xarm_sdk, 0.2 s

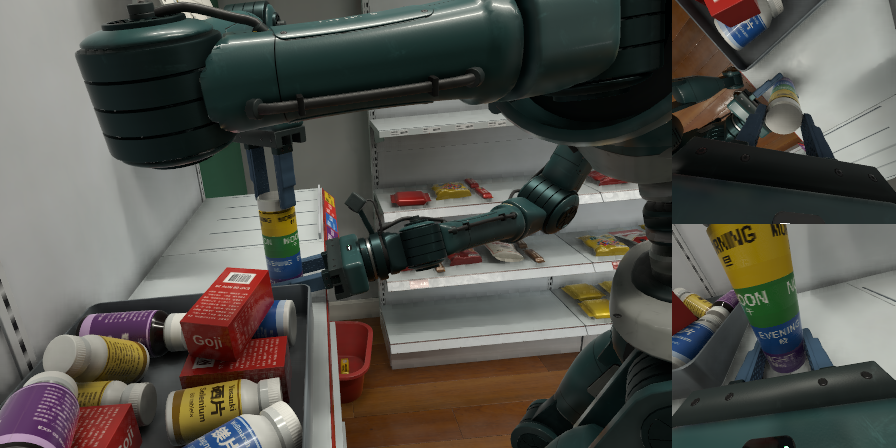R 426 219 898, 76 63 -17, 64 -77 0, 48. L 422 216 1028, 0 -1 -100, 98 -19 0, 49. Base. Camera -26 646 1202, 59 -73 -34, -80 -60 -8
right.set_servo_cartesian([425.6, 219.3, 898.1, 179.9, -80.4, 39.7])
right.set_gripper_position(372)
left.set_servo_cartesian([421.8, 216.3, 1028.0, 179.9, 0.5, 79.0])
left.set_gripper_position(378)
base.move(0.0, 0.0, 0.0)

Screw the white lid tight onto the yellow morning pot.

right.set_servo_cartesian([425.7, 219.3, 898.2, 181.9, -80.3, 37.8])
right.set_gripper_position(297)
left.set_servo_cartesian([422.4, 216.2, 1027.0, 179.8, 0.2, 54.9])
left.set_gripper_position(317)
base.move(0.0, -0.1, 0.0)
